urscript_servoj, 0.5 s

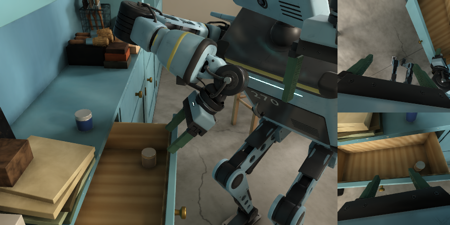R joints 152 15 -102 125 80 -108 144, 478 -104 210, 49 -42 -77, -62 -78 3, 78. L joints 166 42 -81 99 122 -116 66, 469 217 434, 0 0 -100, 0 -100 0, 110. Torso joints 150. Camera 886 332 645, -58 -63 -52, -74 67 1
servoj([2.6525, 0.2626, -1.7816, 2.1758, 1.4045, -1.8810, 2.5052]) # right
rq_move(73) # right
servoj([2.8975, 0.7368, -1.4120, 1.7217, 2.1348, -2.0182, 1.1520]) # left
rq_move(0) # left
set_torso([0.150])

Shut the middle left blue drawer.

servoj([2.5498, -0.0225, -1.9839, 2.0220, 1.3575, -1.7939, 2.7854]) # right
servoj([2.9017, 0.7372, -1.4155, 1.7224, 2.1372, -2.0161, 1.1518]) # left
